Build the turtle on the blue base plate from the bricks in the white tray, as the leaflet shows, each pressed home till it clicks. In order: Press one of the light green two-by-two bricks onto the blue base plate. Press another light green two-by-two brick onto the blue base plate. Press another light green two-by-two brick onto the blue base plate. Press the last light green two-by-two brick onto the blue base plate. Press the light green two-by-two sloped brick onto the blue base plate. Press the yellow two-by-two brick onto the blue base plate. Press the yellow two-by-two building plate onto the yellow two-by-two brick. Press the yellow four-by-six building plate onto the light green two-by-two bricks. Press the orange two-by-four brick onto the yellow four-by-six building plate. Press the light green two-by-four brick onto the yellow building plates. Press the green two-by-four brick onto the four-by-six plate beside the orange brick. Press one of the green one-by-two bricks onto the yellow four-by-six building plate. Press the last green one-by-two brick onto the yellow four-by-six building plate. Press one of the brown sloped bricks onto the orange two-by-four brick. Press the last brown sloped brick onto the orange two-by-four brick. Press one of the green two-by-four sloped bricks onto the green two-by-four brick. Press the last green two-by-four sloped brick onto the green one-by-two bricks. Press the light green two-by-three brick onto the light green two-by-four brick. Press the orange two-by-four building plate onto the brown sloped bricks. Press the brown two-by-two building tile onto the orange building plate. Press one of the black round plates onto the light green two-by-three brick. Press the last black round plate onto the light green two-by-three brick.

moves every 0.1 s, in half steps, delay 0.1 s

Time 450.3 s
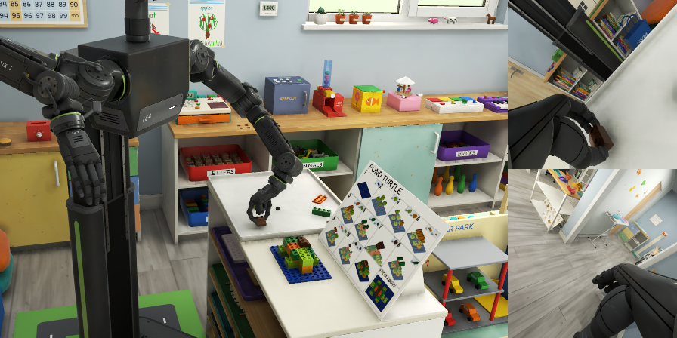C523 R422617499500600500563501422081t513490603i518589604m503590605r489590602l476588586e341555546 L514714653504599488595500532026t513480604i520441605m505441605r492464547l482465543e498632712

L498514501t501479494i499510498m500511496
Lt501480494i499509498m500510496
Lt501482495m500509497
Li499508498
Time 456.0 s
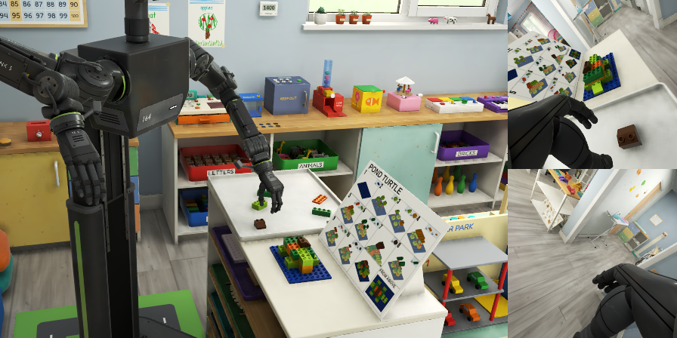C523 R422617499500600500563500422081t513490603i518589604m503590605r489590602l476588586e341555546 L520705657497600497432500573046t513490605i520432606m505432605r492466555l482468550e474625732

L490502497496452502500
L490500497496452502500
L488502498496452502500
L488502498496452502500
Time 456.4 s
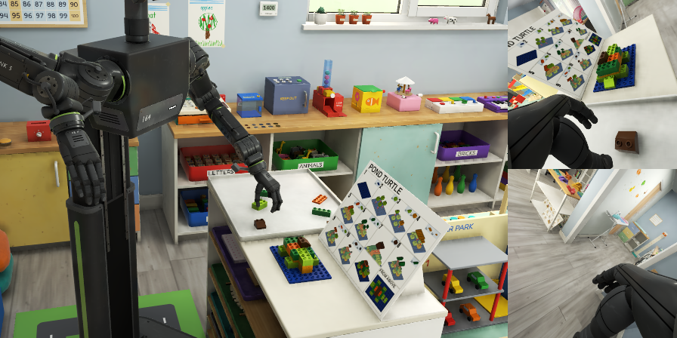C523 R422617499500600500563500422081t513490603i518589604m503590605r489590602l476588586e341555546 L519704657497600494414500551046t513490605i520432606m505432605r492466555l482468550e459635728

L490502496496452502500
L490500496496452502500
L490502496498452501500
L490502497498452501500
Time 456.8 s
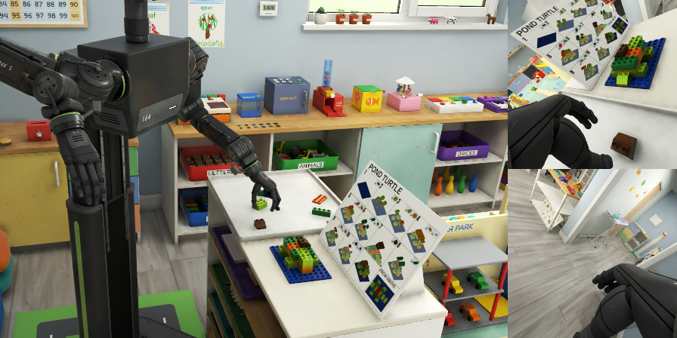C523 R422617499500600500563500422081t513490603i518589604m503590605r489590602l476588586e341555546 L517704656498600491403500525046t513490605i520432606m505432605r492466555l482468550e446644720

L490502497497452499500
L490502497496452500500
L490502497496454500500
L492502497497454499500e457524431
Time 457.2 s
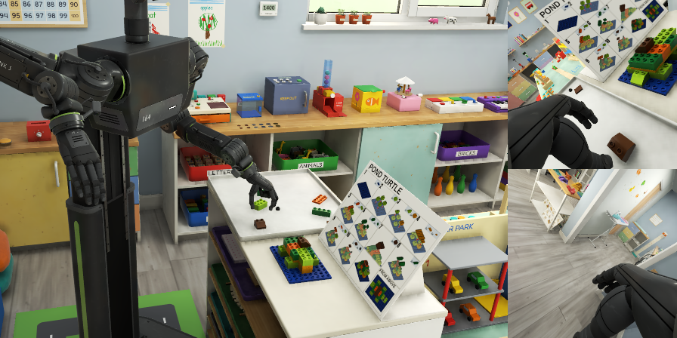C523 R422617499500600500563500422081t513490603i518589604m503590605r489590602l476588586e341555546 L515704656500599489400500497046t513490605i520432606m505432605r492466555l482468550e435650709

L492502497497454499500e475518448
L492502497497456499500e489512468
L495502498497470499500
hold
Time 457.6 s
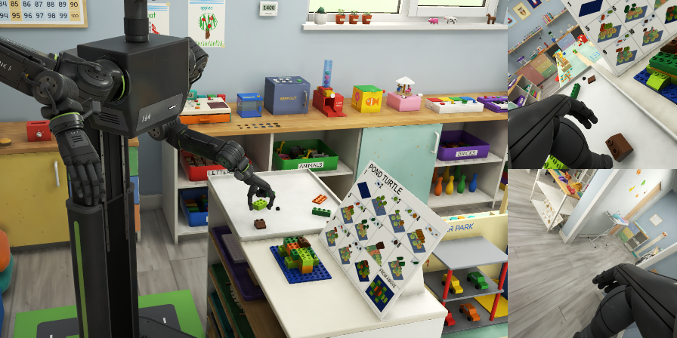C523 R422617499500600500563500422081t513490603i518589604m503590605r489590602l476588586e341555546 L514704655504599487405500470046t513490605i520432606m505432605r492466555l482468550e429654699

L500502500500496500500
hold
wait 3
L501504502
L503504501
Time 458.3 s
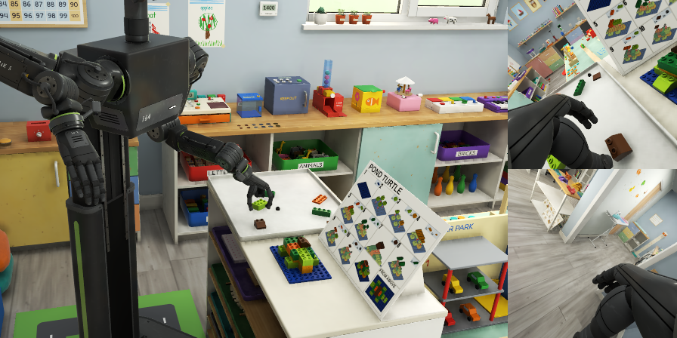C523 R422617499500600500563500422081t513490603i518589604m503590605r489590602l476588586e341555546 L513704655505599487407500464046t513490605i520432606m505432605r492466555l482468550e429654698

hold
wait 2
L504524494
L506546489498502501500
L506558489e514510492
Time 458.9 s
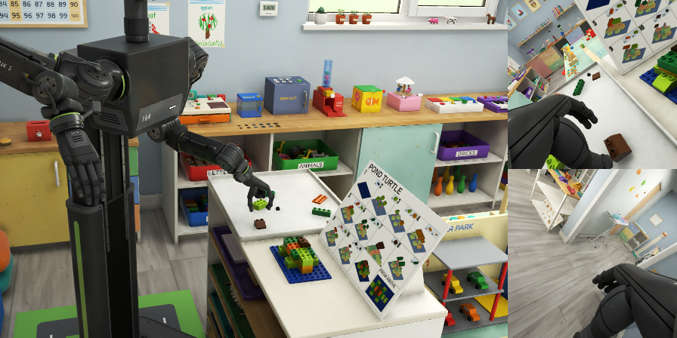C523 R422617499500600500563500422081t513490603i518589604m503590605r489590602l476588586e341555546 L514705654505599487407500464046t513490605i520432606m505432605r492466555l482468550e429654698

L503556492e519506503
L501548497e516504507
L499540503
L499526503
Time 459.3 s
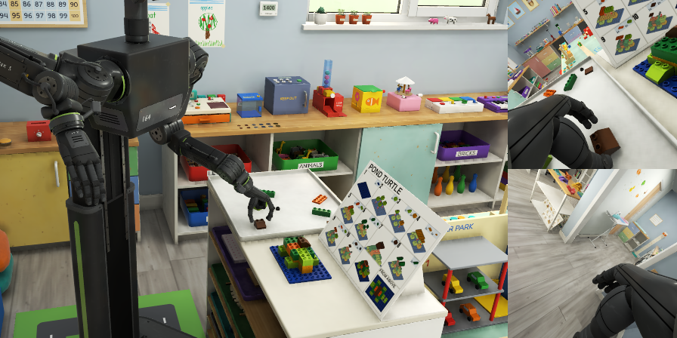C523 R422617499500600500563500422081t513490603i518589604m503590605r489590602l476588586e341555546 L514714653505599487406500465046t513490605i520432606m505432605r492466555l482468550e432656697

hold
L500506500
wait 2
Lt500494500i500505500m500506500
Lt500489500i500511500m500511500
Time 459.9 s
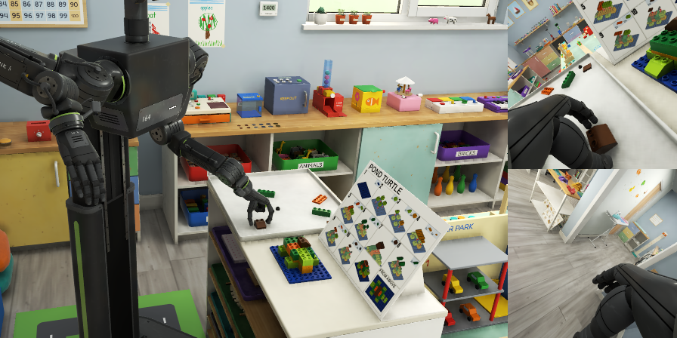C523 R422617499500600500563500422081t513490603i518589604m503590605r489590602l476588586e341555546 L514716653505599487406500465046t513490605i520432606m505432605r492466555l482468550e432656697

Lt500494499i500503499m500503499
Lt501480495i499510498m500509497r500500498l500499499
Lt500501500i500504500m500504500r500501500l500499500
Lt501487497i499509499m500509498r500500499l500500499
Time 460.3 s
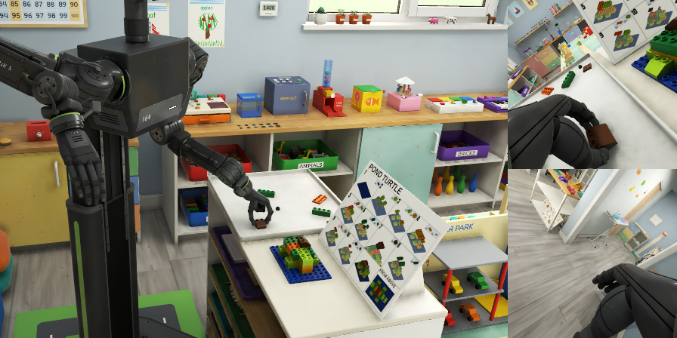C523 R422617499500600500563500422081t513490603i518589604m503590605r489590602l476588586e341555546 L514716653505599487406500465031t513482604i520439605m505439605r492466555l482468550e432656697

Lt503472490i498516496m499515495r500500498l500500498
Lt505459480i498520493m499518492
L501496502m499518492r500500498l501499498
L501486502t504461481i498521492m499520491r500500498l501499498
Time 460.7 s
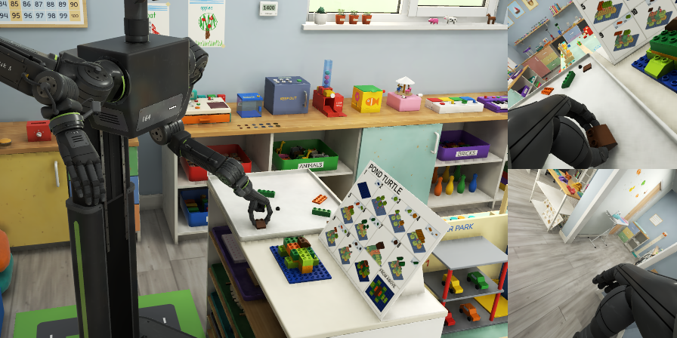C523 R422617499500600500563500422081t513490603i518589604m503590605r489590602l476588586e341555546 L514716653505599487406500465025t513480604i519442605m505442605r492466553l482467548e432656697

L501470502t504465484i498520493m499518492r500500498
L500454500t503471489i498516495m499515495r500500498l500500498
L500454500t502478493i499512497m500511497r500500498l500500498
L500470500t501484496i499509498m500508498r500500498
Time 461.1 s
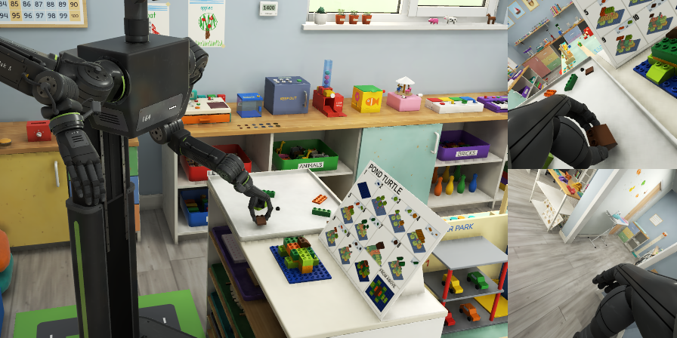C523 R422617499500600500563500422081t513490603i518589604m503590605r489590602l476588586e341555546 L514712653505599487407500465025t513480604i520442605m505442605r492466550l482466546e432656698

Lt501488497i499507498m500506498r500499498l500500498
Lt501491498i499505499m500505498l500499499
Lt500493499i499504499m500504499
Lt501488498i500506499m500505499r499499499
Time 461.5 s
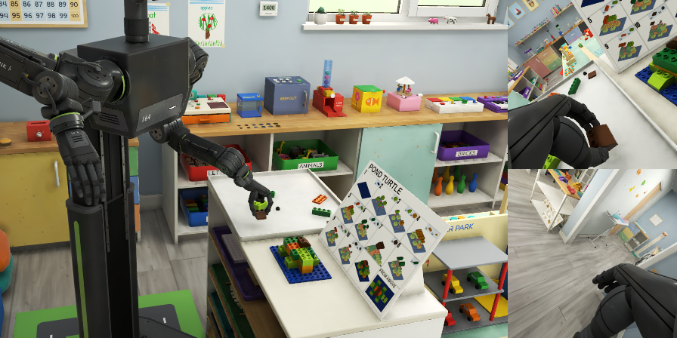C523 R422617499500600500563500422081t513490603i518589604m503590605r489590602l476588586e341555546 L514708653505599487406500465027t513481604i520441605m505441605r492465548l482466543e432655698

L503500501500502500500t502479494i499510497m500509497r499499500
L504484498500516500500t503470489i499514496m499514495
L506466493500530500500t503472490m499513495
L511454485500542500500t502473491r500499499e544478562
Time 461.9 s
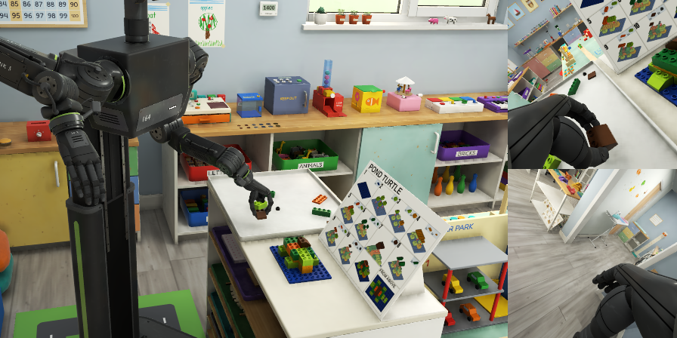C523 R422617499500600500563500422081t513490603i518589604m503590605r489590602l476588586e341555546 L514707653505599487406500467026t513480604i520442605m505442605r491464548l482465543e432655699

L515454474500546500500t502475492e559480560
L521460466500548500500t502478493i498512497m500511496
L524468458498548501500t502482495i498510498m500509497l500500499
L526474453498548501500t501485496i499508498m500508497
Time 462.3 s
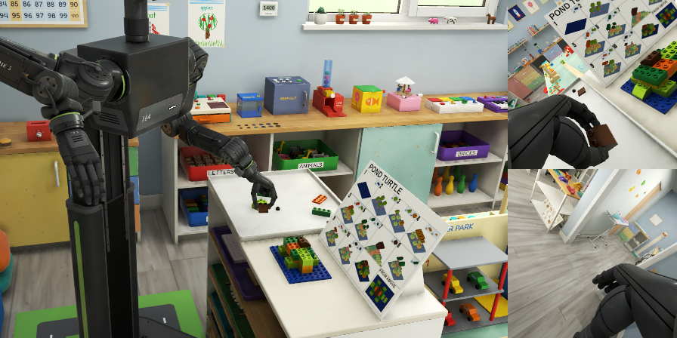C523 R422617499500600500563500422081t513490603i518589604m503590605r489590602l476588586e341555546 L516699649501599486400500491026t513480605i520442605m505442605r491464547l482465543e441652708

L528480448498548501500t501487497i499507498m500507498
L530486447498550501500t501489498i499506499m500506499
L530492447498550501500t501488497m500506498
L530496447498550501500t502482495i499509498m499508497
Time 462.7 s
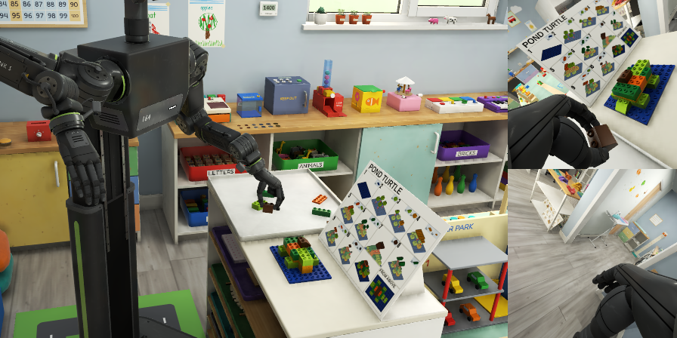C523 R422617499500600500563500422081t513490603i518589604m503590605r489590602l476588586e341555546 L521695640497599486402500520027t513481605i520442605m506442605r491464547l482465542e454651712

L529498445498548501500t502481495
L531498444498548501500t502480495m499509497
L531498444498548501500t502479494i499511497m500510497
L531498444498548501500t501478494
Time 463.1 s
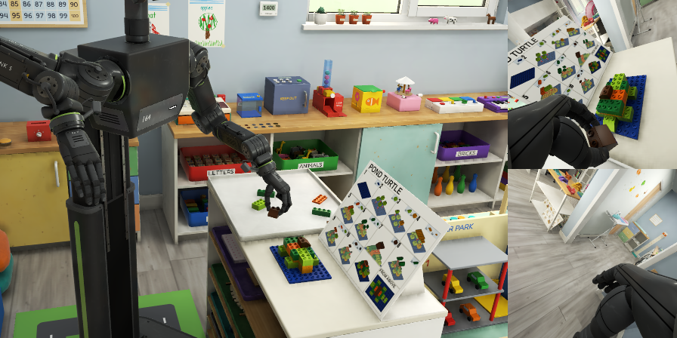C523 R422617499500600500563500422081t513490603i518589604m503590605r489590602l476588586e341555546 L525694631493599488412500547026t513481604i519442606m505442605r491464547l482465542e469649712

L529498445498548501500t501480494
L531498444498548501500i499510497
L531498444498548501500t501482495m499509497
L531500444496550502500i499509498
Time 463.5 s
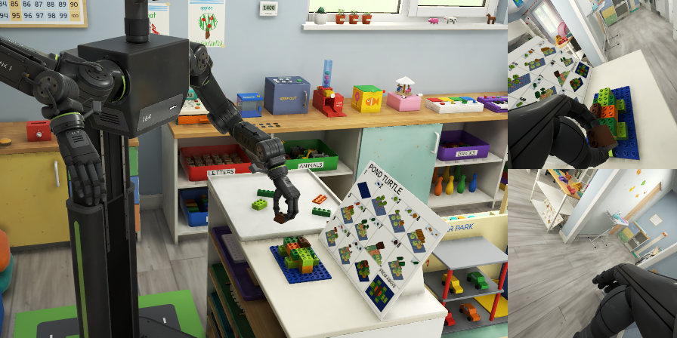C523 R422617499500600500563500422081t513490603i518589604m503590605r489590602l476588586e341555546 L530694621489599490428499569026t513481604i520442605m506442606r491464547l482465542e482647708

L529500445498550501500t501483496m499508497
L529504445498548501500t502482495m500509497
L529508445498548501500
L524518452498542501500
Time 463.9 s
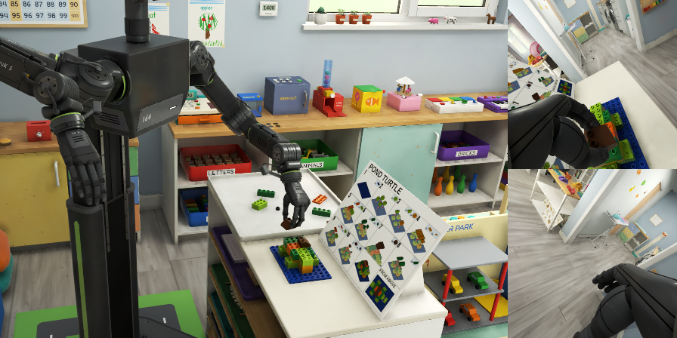C523 R422617499500600500563500422081t513490603i518589604m503590605r489590602l476588586e341555546 L535694612486599493451499587026t513481605i520442606m505442606r491464547l482465542e494645700

L519526462498536501500
L511524478498524501500t501483496m499508497
hold
L500506500499504498500
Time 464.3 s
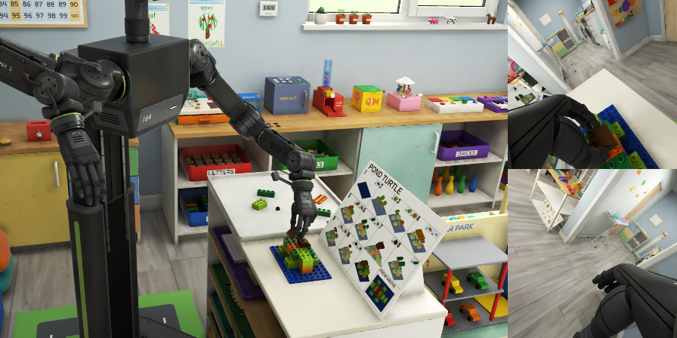C523 R423617499499600500563501422081t513490603i518589604m503590605r489590602l476588586e341555546 L539697605484599496470499595026t513481605i520442606m506442606r491464547l482465542e500645691

hold
hold
hold
hold
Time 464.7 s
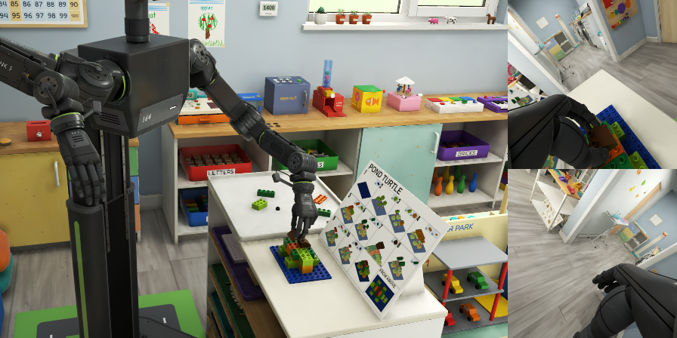C523 R422617499500600500563501422081t513490603i518589604m503590605r489590602l476588586e341555546 L539698605485599496473500596027t513481605i520442606m505442605r491464547l482465542e500645690

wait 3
L496504502499502503500
L496506502499504503500
L498514501
L498520501
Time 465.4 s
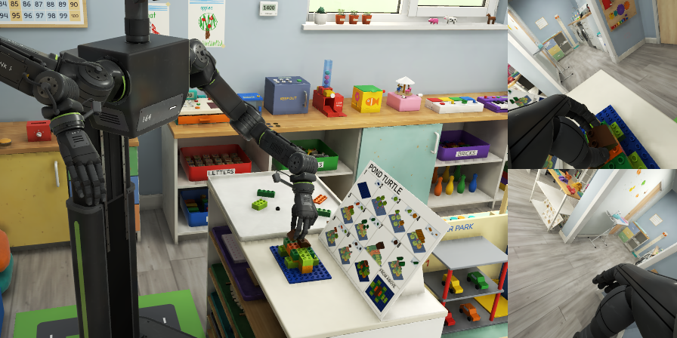C523 R422617499500600500563501422081t513490603i518589604m503590605r489590602l476588586e341555546 L539698605484599496474500597027t513481605i520442606m505442605r491464547l482465542e500645690

L498526501
L499526503
L501520502
L503514503500500500500
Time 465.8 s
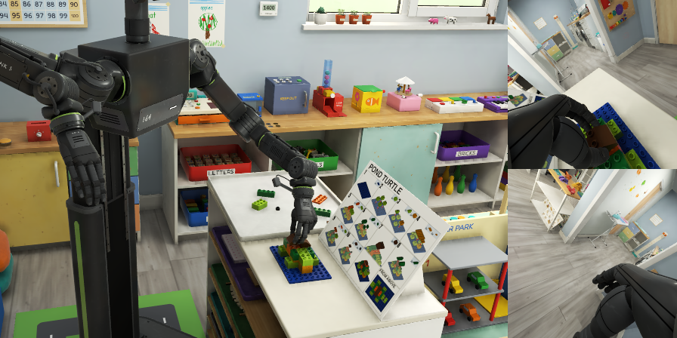C523 R422617499500600500563501422081t513490603i518589604m503590605r489590602l476588586e341555546 L539702605483598496475500597027t513481605i520442606m505442605r491464547l482465542e500646689

hold
L502506504
L501506502
hold
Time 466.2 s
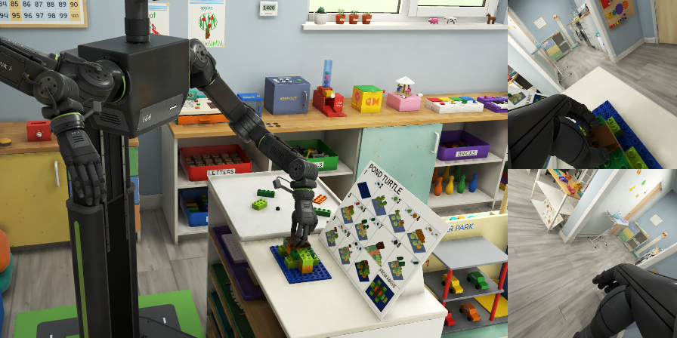C523 R422617499500600500563501422081t513490603i518589604m503590605r489590602l476588586e341555546 L539703605483598496475500597027t513481605i520442606m505442605r491464547l482465542e500646688

L498506501
L498506501
hold
hold
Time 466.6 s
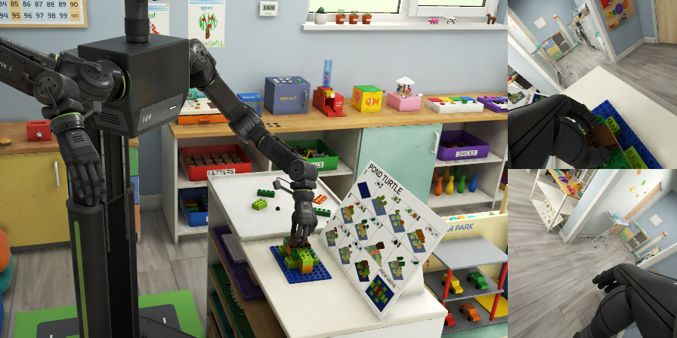C523 R422617499500600500563501422081t513490603i518589604m503590605r489590602l476588586e341555546 L539704605483598496475500597027t513481605i520442606m505442605r491464547l482465542e500647688

L499500503
L501496502
Lt500482495m500508497
L502496499500502500500
hold
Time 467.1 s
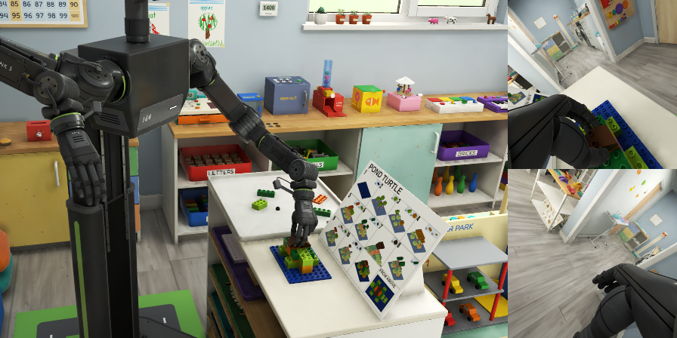C523 R422617499499600500563501422081t513490603i518589604m503590605r489590602l476588586e341555546 L539703605483598496475500597026t513481605i520442606m505442605r491464547l482465542e500646688

L500502500
L499504503
L499506503
L499508503
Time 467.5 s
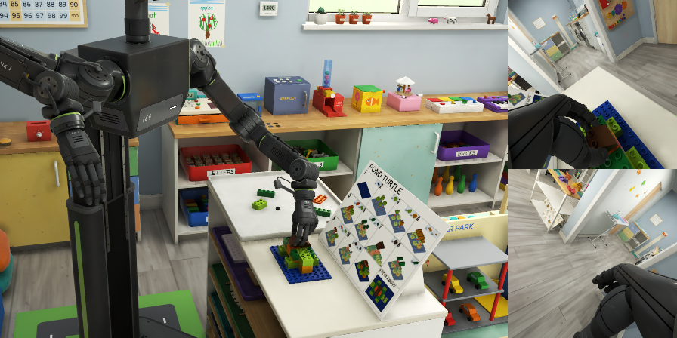C523 R422617499500600500563501422081t513490603i518589604m503590605r489590602l476588586e341555546 L539703605483598496476500597026t512481605i520442606m505442605r491464547l482465542e500646687

Lt501481495
L500506500
hold
hold
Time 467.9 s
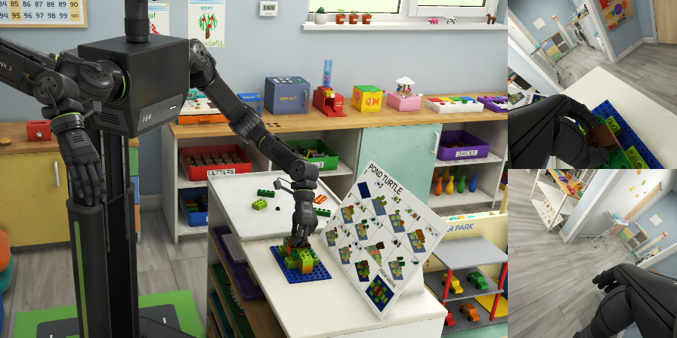C523 R422617499500600500563501422081t513490603i518589604m503590605r489590602l476588586e341555546 L539704605483598496476500597026t512481605i520442606m505442605r491464547l482465542e500646687

L499504503
hold
hold
L499506503
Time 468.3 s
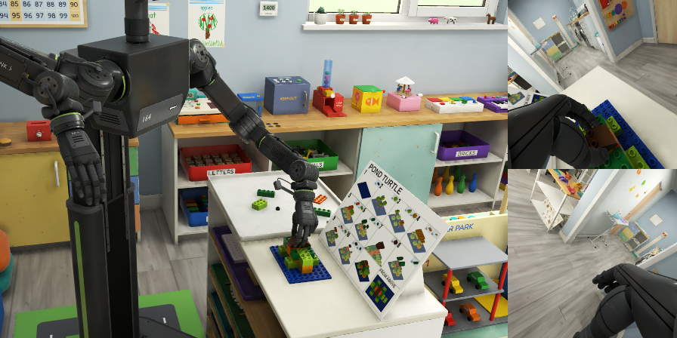C523 R422617499500600500563501422081t513490603i518589604m503590605r489590602l476588586e341555546 L539704605483598496476500597026t512481605i519442606m505442605r491464547l482465542e500646687

L499510503
L499514503
L499516503
L499518503t501480494i499510497m500509497
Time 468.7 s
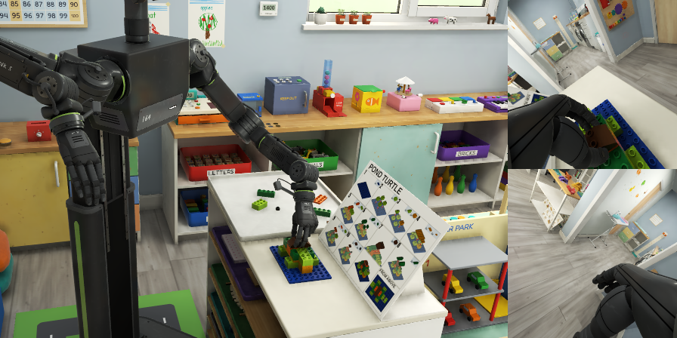C523 R422617499500600500563500422081t513490603i518589604m503590605r489590602l476588586e341555546 L540705605483598496476500597026t513481605i519442606m505442605r491464547l482465542e500647687

L498520501t501478494i499511497
L499520503t502477493m500510497
L499522503t502473491i499513496m500511496
hold
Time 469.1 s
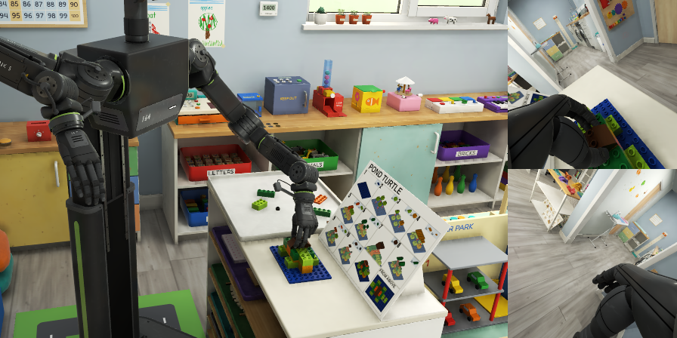C523 R422617499500600500563500422081t513490603i518589604m503590605r489590602l476588586e341555546 L540705605483598496476500597026t513481604i520442605m506442605r491464547l482465542e500647686

L499520503i499514496m499513496
L499510503t502472490i498514496
L497500503
L497498503t502473491i498513496m499512496
Lt502475492
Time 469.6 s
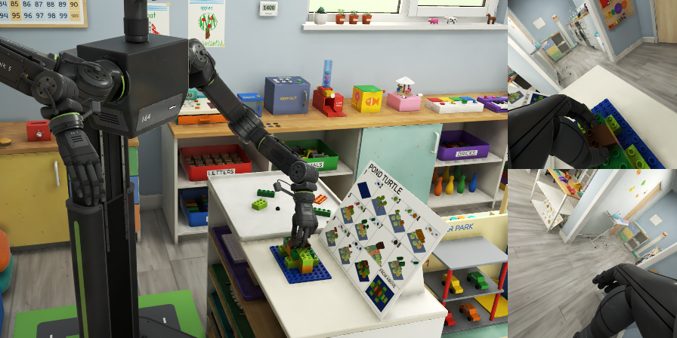C523 R422617499500600500563500422081t513490603i518589604m503590605r489590602l476588586e341555546 L540705605483598496476500597026t513481604i520442605m505442605r491464547l482465542e500647687

Lt501478493i499511497m500511496
Lt501482495i499509498m500509497
Lt501484496i499508498m500508497
Lt501486497i499507499m499507498
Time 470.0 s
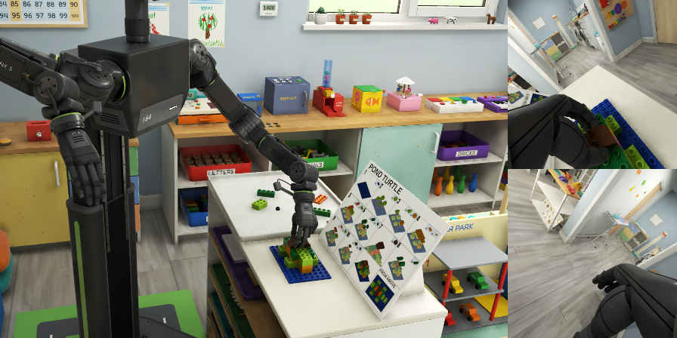C523 R422617499500600500563501422081t513490603i518589604m503590605r489590602l476588586e341555546 L539705605483598496476500597026t513481604i520442605m506442605r491464547l482465542e500647687

Lt500490498i500505499m500505499
Lt500496500i500502500m500502500
Lt500500499i500499500m500499500
Lt500501500m500499500
Lt500501500i500498500m500498500
Lt500502500i500497500m500498500
Lt500505500i500494500m500495500r500501501l500500501
Lt500509500i500490500m500490500r500500503l501502502
